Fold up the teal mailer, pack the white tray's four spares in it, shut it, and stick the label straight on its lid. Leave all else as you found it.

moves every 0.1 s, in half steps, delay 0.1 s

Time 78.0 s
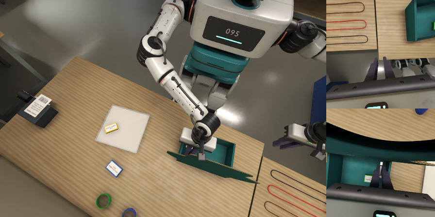C565 R534683276493598480406500533008e493597345 L633670284500600500407500537020e694606328

R500576500
R498556501
R500534500500500500511
R500516500
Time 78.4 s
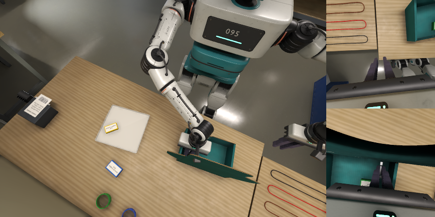C565 R535699276494598480405501533008e495607345 L633670284500600500407500537020e694606328

hold
hold
hold
hold
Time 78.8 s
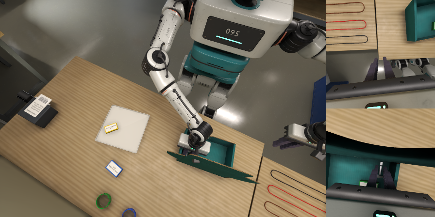C565 R535701276494598480405501532019e495609344 L633670284500600500407500537020e694606328

R500492500
R500452500e495466498
R500412500e486442501
R493400505e481440506
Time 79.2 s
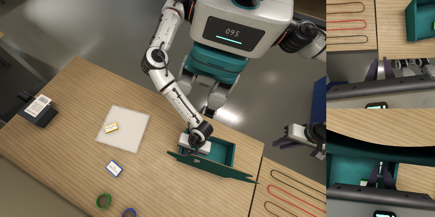C565 R535697276494598480405501533019e495605344 L633670284500600500407500537020e694606328

R481412512500504500506e474446510
R449446529500514500500
R417480546500522500511
R399500555502526499500
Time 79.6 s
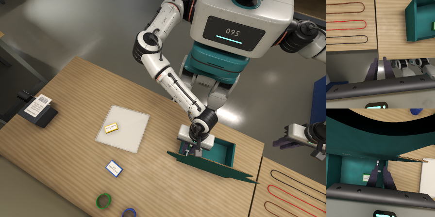C565 R529678279492598479407501537019e487593348 L633670284500600500407500537020e694605328

R396504558502528499506e424486552
R396504558503528501500e427484559
R396504558503526501506e432490561
R395506556502526499500e437494564
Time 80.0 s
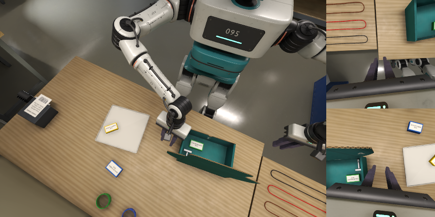C565 R507679291489598482417501555036e469590360 L633670284500600500407500537020e694606328

R394506553500528500505e442496566
R392506547501528502500e451500562
R391506541503528501506e459504559
R388510532502526499500e467508552
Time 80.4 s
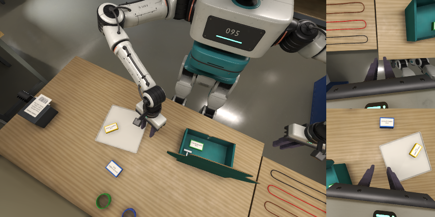C565 R483680303485598484430501571047e456590374 L633670284500600500407500537020e694605328

R386510521500526500505
R385512520501528502500
R383512520501528502506
R383512519500526500500e487512527
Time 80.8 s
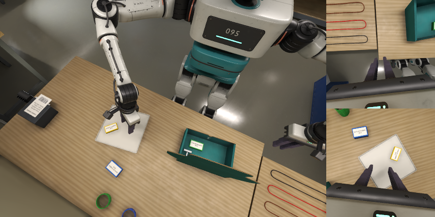C565 R458682309483598488446501584058e450592385 L633670284500600500407500537020e694606328

R393512517500524500500e492506518
R435506509501516502500
R477502503
hold
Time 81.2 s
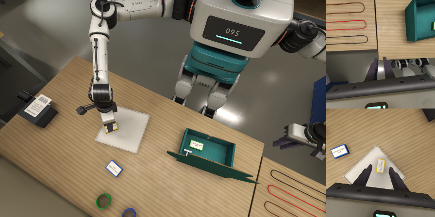C565 R436684312482598492461500592064e448594389 L633670284500600500407500537020e694605328

hold
R502528499
R499556498
R497564497
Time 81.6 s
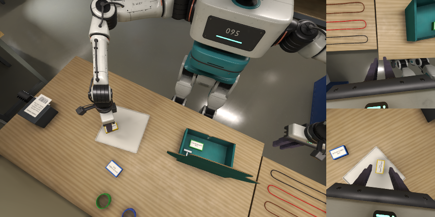C565 R436687312481598492462500592064e448595388 L633670284500600500407500537020e694605328

R496554495498498501500
R497538497
R497526499
hold
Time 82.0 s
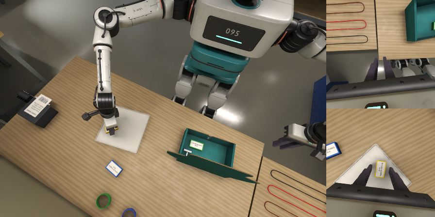C565 R435699312481598491461500592064e449601386 L633670284500600500407500537020e694605328

R500504500
hold
R500500500500500500495
hold
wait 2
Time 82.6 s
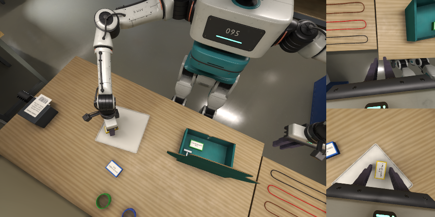C565 R435700311481598491461501592064e449602385 L633670284500600500407500537020e694605328

R500500500500500500495
hold
R500500500500500500495
hold
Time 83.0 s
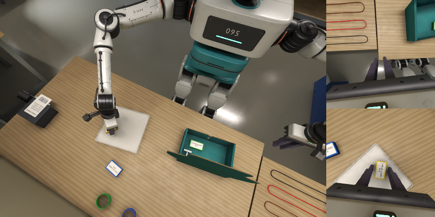C565 R435700311481598491461501592054e449602385 L633670284500600500407500537020e694605328

R500500500500500500495
hold
R500500500500500500495
hold
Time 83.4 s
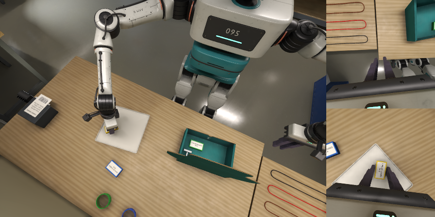C565 R435700311481598491461501592044e449602385 L633670284500600500407500537020e694605328

R500500500500500500495
hold
hold
hold
R500484500500500500495
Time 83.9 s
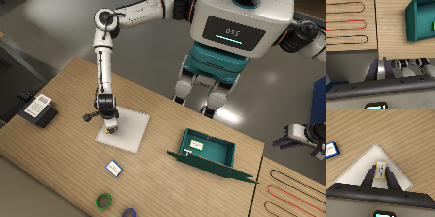C565 R435700311481598491461501592037e449602385 L633670284500600500407500537020e694605328

R501460502
R500442500e496466512
R500438500
R500452500
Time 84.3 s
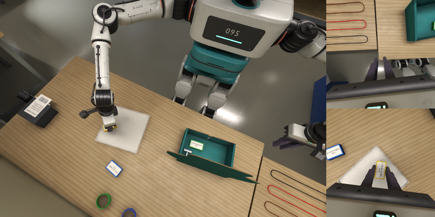C565 R435691311481598491461501592037e448598387 L633670284500600500407500537020e694605328

R501478502
hold
hold
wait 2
Re498510501
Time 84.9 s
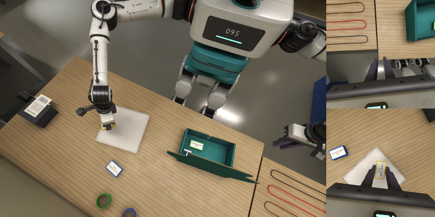C565 R435686312481598491461501592037e448595388 L633670284500600500407500537020e694606328

Re496522506
Re497534508
Re497536508
Re497546510
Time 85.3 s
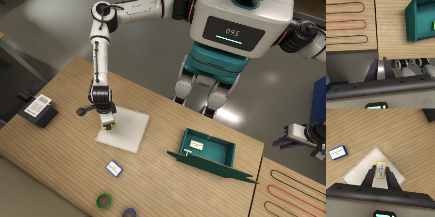C565 R435687312481598491461500592037e447598389 L633670284500600500407500537020e694606328

Re498554512
Re496560512
Re497566514
Re497610520
R499502503e503592514
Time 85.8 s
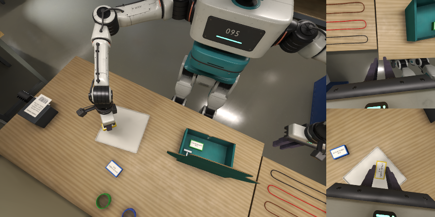C565 R436686311481598491460501592037e447602390 L633670284500600500407500537020e694606328

R536494492501494502500
R585484475501484502500
R609480465500480500500
R613482464499480498500
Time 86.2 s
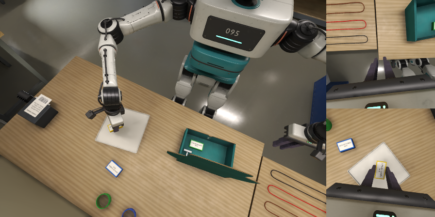C565 R448685308481598490454500589037e448614390 L633670284500600500407500537020e694605328

R612484467500480500500
R610484469502478499500
R610484467502478499500e531494447
R610484467499480498500e534494446
